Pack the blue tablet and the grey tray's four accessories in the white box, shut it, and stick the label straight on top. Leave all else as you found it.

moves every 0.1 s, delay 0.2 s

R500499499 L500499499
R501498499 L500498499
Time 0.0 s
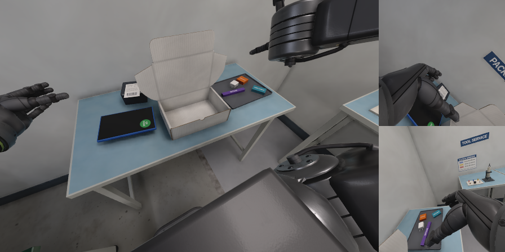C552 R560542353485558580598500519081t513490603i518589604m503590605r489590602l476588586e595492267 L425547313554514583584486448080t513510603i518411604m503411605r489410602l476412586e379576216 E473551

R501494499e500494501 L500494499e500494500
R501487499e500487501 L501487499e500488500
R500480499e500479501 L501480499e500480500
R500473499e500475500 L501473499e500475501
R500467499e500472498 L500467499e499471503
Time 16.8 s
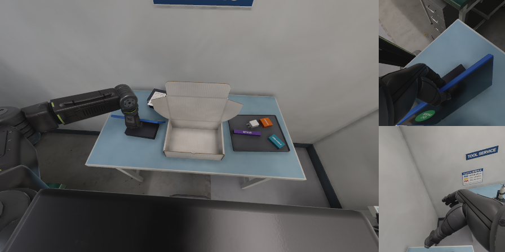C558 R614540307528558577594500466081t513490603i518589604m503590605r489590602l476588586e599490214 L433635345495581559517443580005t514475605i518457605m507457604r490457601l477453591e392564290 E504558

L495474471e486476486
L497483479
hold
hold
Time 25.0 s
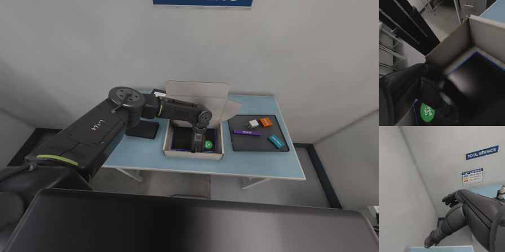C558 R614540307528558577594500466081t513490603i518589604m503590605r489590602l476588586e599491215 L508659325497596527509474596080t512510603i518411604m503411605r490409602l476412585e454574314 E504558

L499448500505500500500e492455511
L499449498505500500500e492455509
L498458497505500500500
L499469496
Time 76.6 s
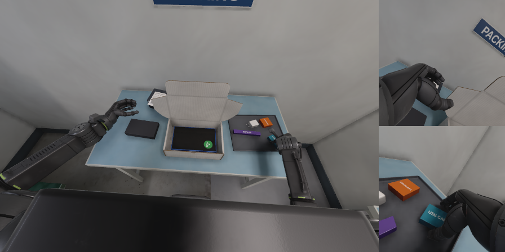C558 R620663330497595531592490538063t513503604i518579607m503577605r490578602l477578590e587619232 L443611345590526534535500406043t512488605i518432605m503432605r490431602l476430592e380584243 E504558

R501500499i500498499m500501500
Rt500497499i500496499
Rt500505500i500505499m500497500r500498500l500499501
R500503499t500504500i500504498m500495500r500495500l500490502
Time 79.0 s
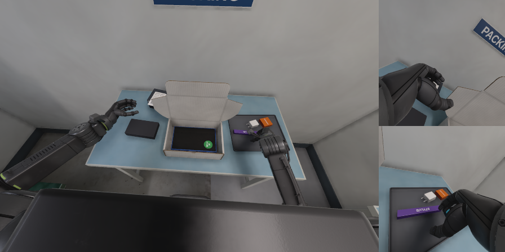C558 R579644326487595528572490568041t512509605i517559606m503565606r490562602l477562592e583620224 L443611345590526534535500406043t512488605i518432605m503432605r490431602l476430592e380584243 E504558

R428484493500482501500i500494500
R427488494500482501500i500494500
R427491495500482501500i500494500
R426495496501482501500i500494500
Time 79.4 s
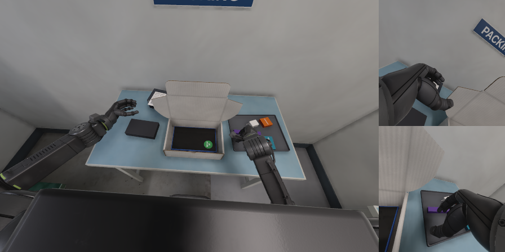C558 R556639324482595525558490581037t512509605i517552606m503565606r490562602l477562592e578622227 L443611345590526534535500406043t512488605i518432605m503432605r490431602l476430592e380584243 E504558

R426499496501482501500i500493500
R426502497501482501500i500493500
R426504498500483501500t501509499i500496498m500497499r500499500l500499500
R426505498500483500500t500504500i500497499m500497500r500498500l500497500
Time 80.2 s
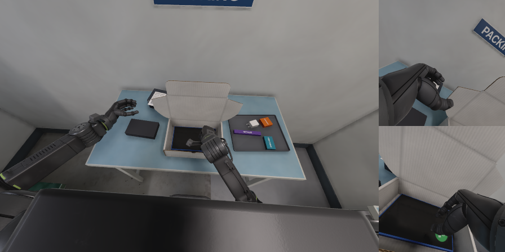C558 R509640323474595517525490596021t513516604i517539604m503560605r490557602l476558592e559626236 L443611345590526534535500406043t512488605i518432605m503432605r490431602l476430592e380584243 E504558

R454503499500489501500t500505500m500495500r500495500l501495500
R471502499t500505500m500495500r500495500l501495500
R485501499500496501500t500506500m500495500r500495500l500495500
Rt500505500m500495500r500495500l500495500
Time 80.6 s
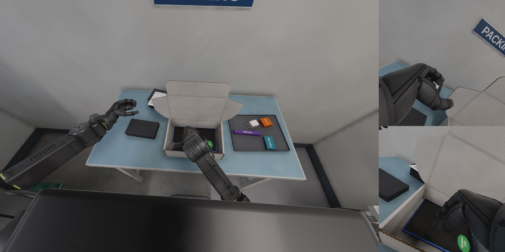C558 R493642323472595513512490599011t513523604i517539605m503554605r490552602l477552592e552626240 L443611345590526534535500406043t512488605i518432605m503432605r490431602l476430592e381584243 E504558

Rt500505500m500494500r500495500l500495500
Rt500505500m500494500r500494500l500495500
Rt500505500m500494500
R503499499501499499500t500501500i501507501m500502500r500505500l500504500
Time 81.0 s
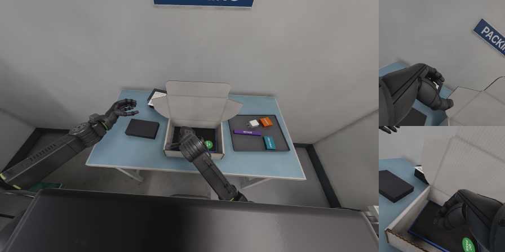C558 R491642323471595512511490599002t513529605i517540605m503547606r490545602l477546592e551626241 L443611345590526534535500406043t512488605i518432605m503432605r490431602l476430592e380584243 E504558

R512498499502496498500t500494500i501515501m500510500r500510500l500509500
R524497500502492497500t500488500i501519501m500514500r500514500l500514500
R540496501503486495500t500483500i500521499m500515500r500515500l499517500e548497506
R553495502504482494500t500481500i500520499m500517500r500516500l499520500e565492508
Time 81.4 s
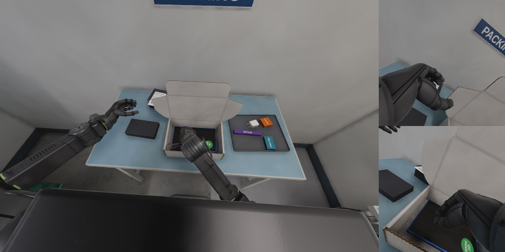C558 R494642323473595513507489599015t513525605i518551606m503554606r489553602l477553592e554626241 L443611345590525534535500406043t512488605i518432605m503432605r490431602l476430592e381584243 E504558

R562494503505479493500t500481500i500519500m500519500r500519500l500517500
R566493503506477492500t500484500i500516500m500518500r500515500l501514498
R567493502506477492500r500513499l502507498
R567493502506477491500l501506498
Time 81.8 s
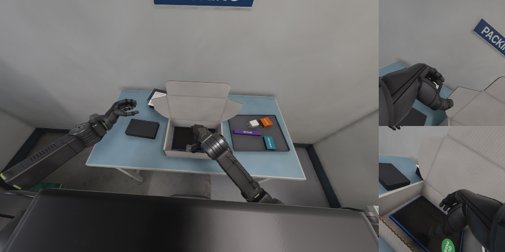C558 R512640324477597512485484598060t513503605i518576606m503575606r489574603l476576592e576623243 L443611345590526534535500406043t512488605i518432605m503432605r490431602l476430592e380584243 E504558

R567493502505477492500
R567493502505476492500r500501500
R567495502505476492500 L501499499
R567496502506477492500
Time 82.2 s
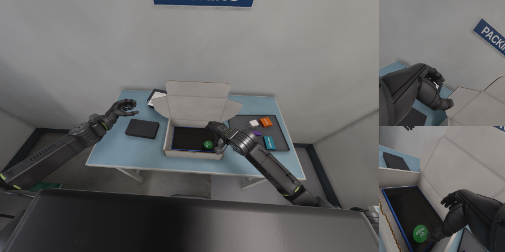C558 R530639325483598513462481591070t513498605i518580606m503581606r489581602l477581589e594614243 L443611345590525534535500406043t512488605i518432605m503432605r490431602l476430592e380584243 E504558

R567499501506477492500
R567501500506477492500
R568505499505477491500
R568507500505478491500
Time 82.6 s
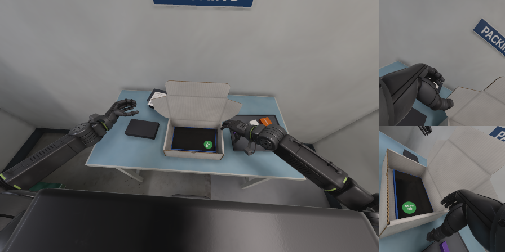C558 R553639325488598515435481574070t513498605i518580606m503581606r489581602l477582589e619590243 L443611345590526534535500406043t512488605i518432605m503432605r490431602l476430592e380584243 E504558

R568510500506478491500
R567511499506478492500
R566511498506477492500
R565511498506476492500
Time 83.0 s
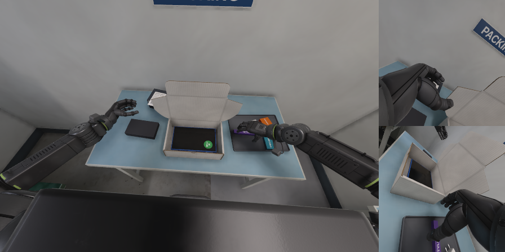C558 R575642325494598518418485555070t513498605i518580606m503581606r489581602l477582589e625577242 L443611345590526534535500406043t512488605i518432605m503432605r490431602l476430592e380584243 E504558

R565512497506476492500
R564513497506476492500
R560515497506476492500
R553518497506477492500
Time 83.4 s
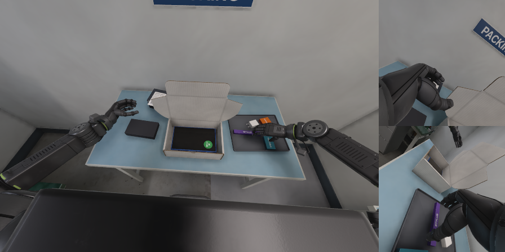C558 R596646325498597524405490531070t513498605i518580606m503581606r489581602l477582589e625577242 L443611345590526534535500406043t512488605i518432605m503432605r490431602l476430592e380584243 E504558

R537521498505481493500
R520524498503485494500
R507519498502490496500
hold
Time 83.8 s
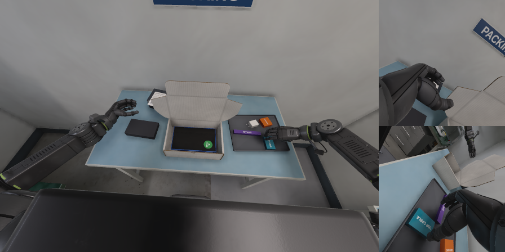C558 R610652324499596529401496509070t513498605i518580606m503581606r489581602l477582589e622582245 L443611345590526534535500406043t512488605i518432605m503432605r490431602l476430592e380584243 E504558

hold
hold
hold
hold
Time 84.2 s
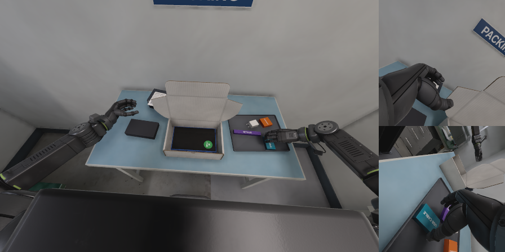C558 R610655324499596530400498505070t513498605i518580606m503581606r489581602l477582589e621584246 L443611345590526534535500406043t512488605i518432605m503432605r490431602l476430592e380584243 E504558

hold
hold
hold
R499499500
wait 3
R499511500t500501500i500499500m500498500r500497500
R499521501i499500500m500500499l500497501
R499525501t500508501i500497501m500498500
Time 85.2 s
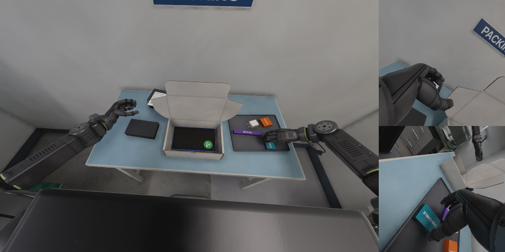C558 R610656324499596530400498505069t513498605i518580606m503581606r489580602l477582589e621584247 L443611345590526534535500406043t512488605i518432605m503432605r490431602l476430592e380584243 E504558

R500523501t500503500i500497500m500497500l500499501
R500520501t500504500i500498500m500498500l500500501
R499517501t500497499i500502499m500498500
R499511501t500498500i500502500
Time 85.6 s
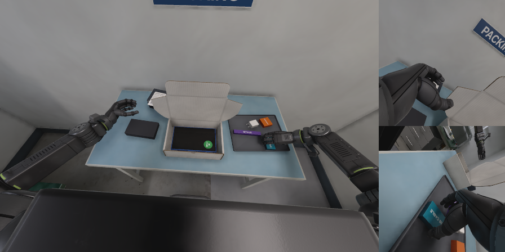C558 R610663325499596529400498505062t513503605i518577606m503578605r489578602l477580590e617589250 L443611345590526534535500406043t512488605i518432605m503432605r490431602l476430592e380584243 E504558

R499506500t500508500i500496500m500497500
Rt500500499i500499500m501500500
Rt500503500i500499500m500499500
Rt500496500m500501500
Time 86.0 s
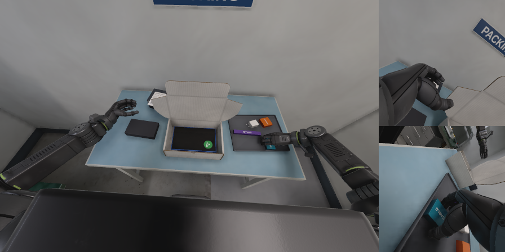C558 R610666325499596530400498505059t513504605i518576606m504576605r489578602l477577591e616591251 L443611345590526534535500406043t512488605i518432605m503432605r490431602l476430592e380584243 E504558

Rt500497500
Rt500501500m500497500r500497500l500497501
Ri500497500m500495500r500495500l500495501
Rr500495500l500495501
Rt500503500m500495500r500495500l499497500
Rt501503500i500497500m500495500r500495500l499500499
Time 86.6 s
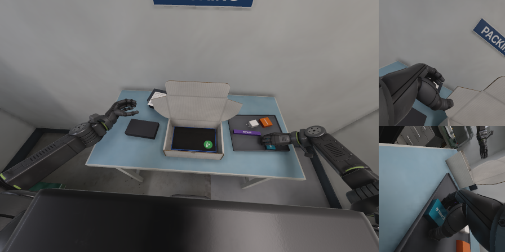C558 R610666325499596529400498505059t512503605i517577606m503573605r489575602l478572593e616591251 L443611345590526534535500406043t512488605i518432605m503432605r490431602l476430592e380584243 E504558

Rt501503500i500497500m500495500r500495500l499502498
Rt501504500i500497500m500495500r500495500
Ri500496500m500495500r500495500
Rt500504500m500495500r500495500l500498499
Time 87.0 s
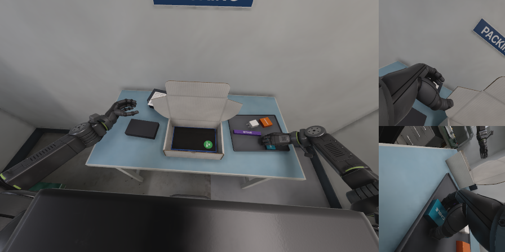C558 R610666325499596529400498505054t512505605i517575606m503568605r490569602l477569593e616591251 L443611345590526534535500406043t512488605i518432605m503432605r490431602l476430592e380584243 E504558

Rt500504500i500496500m500495500r500495500l500495500
Rt500504500i501496500m500495500r500495500l500494500
Rt501500500m500500499r500495500l500494500
Ri501495500r500500501l500494500
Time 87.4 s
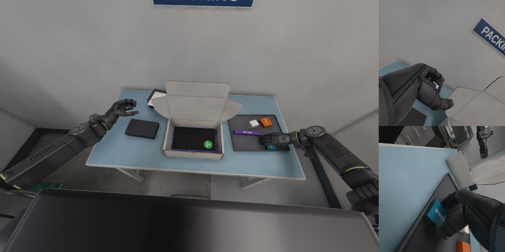C558 R610666325499596529400498505048t512507605i517573605m503563606r490563602l477568591e616591251 L443611345590526534535500406043t512488605i518432605m503432605r490431602l476430592e380584243 E504558

Rr500501500l500494500
Ri500495500l500495500
Ri500495500l500495500
Rl500495500
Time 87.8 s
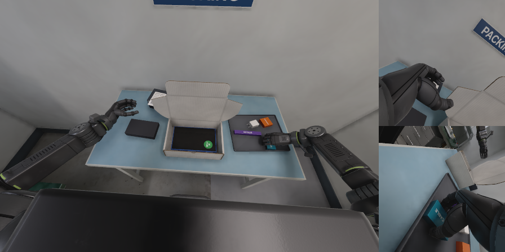C558 R610666325499596530400498505048t513507605i518571605m503563605r489562603l477559591e616591251 L443611345590526534535500406043t512488605i518432605m503432605r490431602l476430592e380584243 E504558

Ri500495500m500501501l500495500
Ri500495500l500495500
Ri500495500l500495500
Ri500495500l500495500
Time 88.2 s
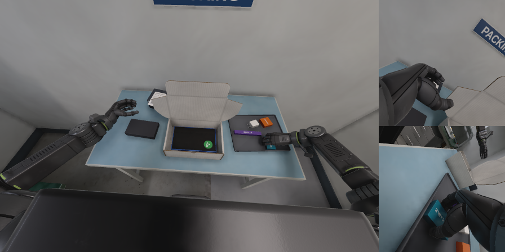C558 R610666325499596529400498505047t513507605i517568605m503564605r489562602l477553591e616591251 L443611345590526534535500406043t512488605i518432605m503432605r490431602l476430592e380584243 E504558

Ri500495500l500495500
Ri500495500l500495500
Ri500495500l500496500
Ri501494500
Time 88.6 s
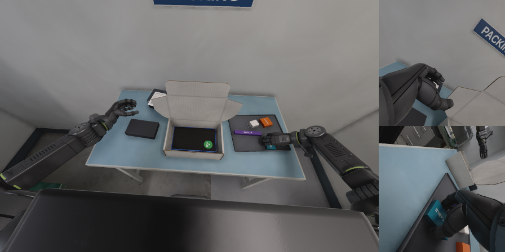C558 R610666325499596529400498505046t513507605i517566606m503564606r489563602l477547592e616591251 L443611345590526534535500406043t512488605i518432605m503432605r490431602l476430592e380584243 E504558

hold
Ri501494500
Ri500493500
Ri500492500
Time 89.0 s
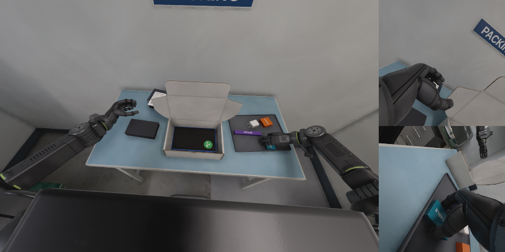C558 R610666325499596530400498505045t513507605i517564606m503564606r489562602l476544592e616591251 L443611345590526534535500406043t512488605i518432605m503432605r490431602l476430592e380584243 E504558

Ri500491499
Rt500509499i500492498m500497499r500499500l500513500
Rt501518498i500489497m500495498r500498500
Rt501525496i500486496m500494498r500497499
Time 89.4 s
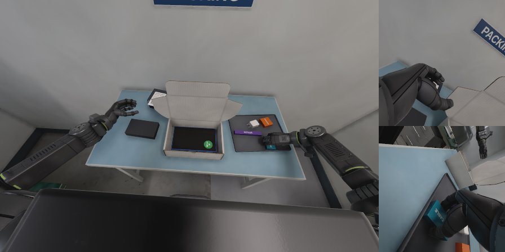C558 R610666325499596530400497505044t513506605i517562606m503564606r489562602l476544592e616591251 L443611345590526534535500406043t512488605i518432605m503432605r490431602l476430592e380584243 E504558

Rt501522497r500497499
Rt501523496i500483496m500493499l501500500
Rt501522496
Rl500499500
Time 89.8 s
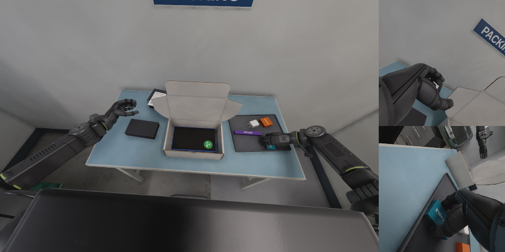C558 R610666325499596530400498505039t513510604i517562606m503562605r489562602l476557592e616591251 L443611345590526534535500406043t512488605i518432605m503432605r490431602l476430592e380584243 E504558

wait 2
R501489499
R498477499
R482467500t500519497i499485497m500494499
R464464500t499516498i499487498m500495499r500498500
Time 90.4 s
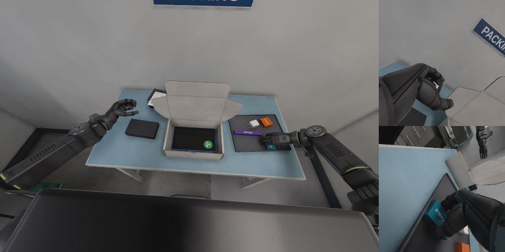C558 R610664325499596529400498505039t513510604i518562606m503562605r489561602l477556592e617590250 L443611345590526534535500406043t512488605i518432605m503432605r490431602l476430592e380584243 E504558

R446467500500501500500t500517497i500487497e512482489
R436471500t500520497i500486497
R430474500t501523496i500485496m501494498r501498500
R428475500t501524496r501497500
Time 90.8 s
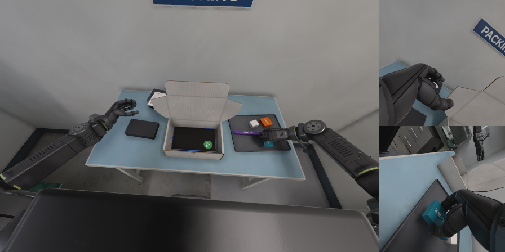C558 R596653326501596529400499505039t513509604i518561606m503561605r489561602l477556592e621584246 L443611345590526534535500406043t512488605i518432605m503432605r490431602l476430592e380584243 E504558

R428476499
R428476500
R427477500
R427478502
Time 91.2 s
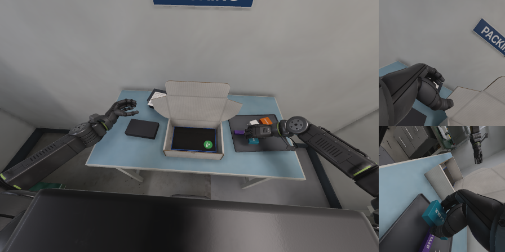C558 R574646326501596529400499506039t512509604i518560606m504561605r490561602l477556592e621584248 L443611345590526534535500406043t512488605i518432605m503432605r490431602l476430592e380584243 E504558

R427481504501501501500t501522497i499487497m500495499r500497499
R427485507t501517498i499489498m499497499
R427490509t501518498r500498499
R427495512t502519498m500496499
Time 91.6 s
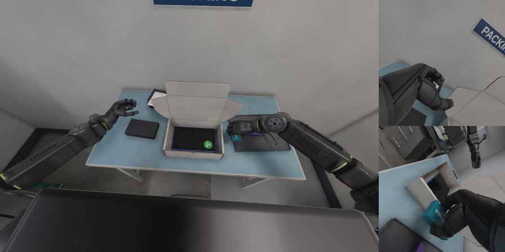C558 R551640328500596529400499506039t513509604i518561606m504561605r490560602l477556592e615590255 L443611345590526534535500406043t512488605i518432605m503432605r490431602l476430592e380584243 E504558

R428500515t501521497i500487497
R428503517t501523496i500485496m500495498
R430505518t501524496m500494498
R433506518500501500500i499485496
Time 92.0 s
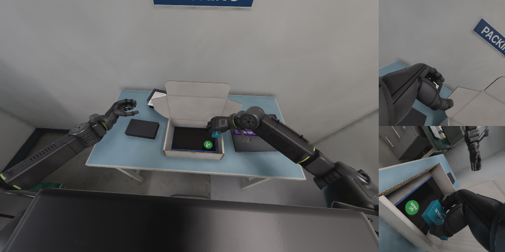C558 R528640333500596529400498506039t513509605i518561606m504561605r490561602l477556592e602600267 L443611345590526534535500406043t512488605i518432605m503432605r490431602l476430592e380584243 E504558

R443506515
R455505511
R472503506
hold
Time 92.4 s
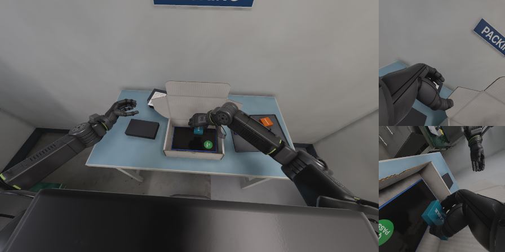C558 R511642338501596529400499507039t513509605i518561606m503561605r490561602l477556592e590604275 L443611345590526534535500406043t512488605i518432605m503432605r490431602l476430592e380584242 E504558

R496500500t501521497i500487497m500496499
Rt501517497i500489497m500497499r500499500
hold
hold
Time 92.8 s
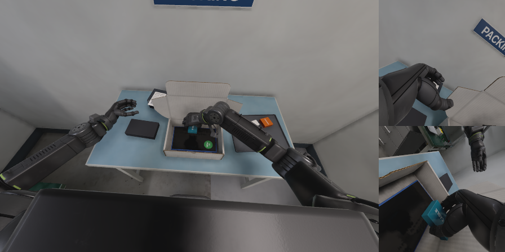C558 R505642339501596529400498507039t513509605i518561606m503561605r490561602l477556592e584605278 L443611345590526534535500406043t512488605i518432605m503432605r490431602l476430592e380584242 E504558

hold
hold
R502500499
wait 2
R502499499
